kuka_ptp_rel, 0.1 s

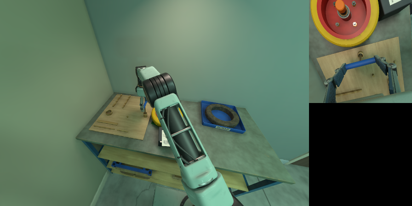R joints -39 54 -16 57 13 70 116, 584 345 1043, 1 0 -100, -100 0 -1, 98. Torso joints 448. Base. Camera 3 151 1593, 74 14 -66, 19 -98 0

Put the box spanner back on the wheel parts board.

PTP_REL {A1 0.03, A2 0.20, A3 0.02, A4 -0.10, A5 0.02, A6 -0.05, A7 0.01}
GRIP(89.4)
